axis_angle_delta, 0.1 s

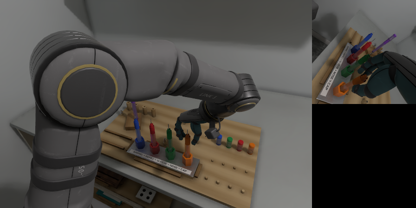R 399 -82 936, -4 3 -100, 26 96 2, 24, tips 12 21 105, 20 58 105, 6 58 105. Base. Camera 23 -215 1354, 69 42 -59, 46 -89 -9

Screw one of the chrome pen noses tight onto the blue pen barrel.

position: 0.1 0.0 1.3; thumb: 0.0 0.0 0.0; index: 0.0 0.0 0.0; middle: 0.0 0.0 0.0
base: 0.0 0.0 0.0
